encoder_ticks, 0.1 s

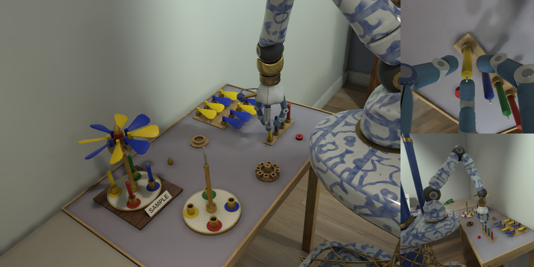R joints -21 36 -22 128 35 23 32, 411 11 76, -1 0 -100, 46 -89 -1, 23, tips 0 -19 146, 17 10 147, -17 10 147. Torso joints 561. Base. Camera -175 790 761, 62 -52 -59, -69 -71 -10
1810,2453,1798,3506,2447,2306,2415,23,0,-19,146,17,10,147,-17,10,147,561,0,0,2048

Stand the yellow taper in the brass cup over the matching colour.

1828,2469,1820,3505,2463,2285,2400,24,0,-20,146,17,10,146,-17,10,146,561,0,0,2048
